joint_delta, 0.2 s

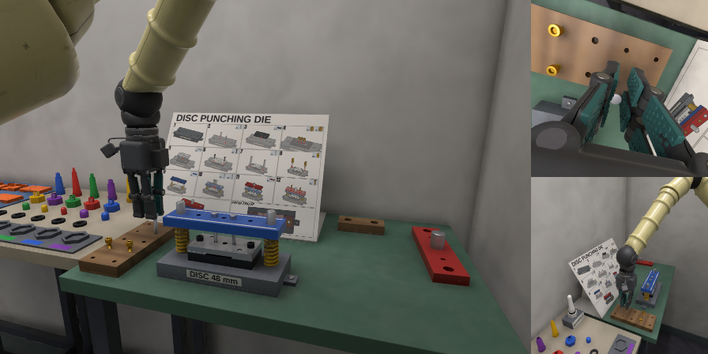R joints 138 24 32 115 -54 -49 -24, 660 -124 878, -1 1 -100, 98 -21 -1, 13. Torso joints 523. Base. Camera 21 -428 1114, 97 8 -24, 8 -100 0

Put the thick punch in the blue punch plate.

R518506507497517478489487 B500500500
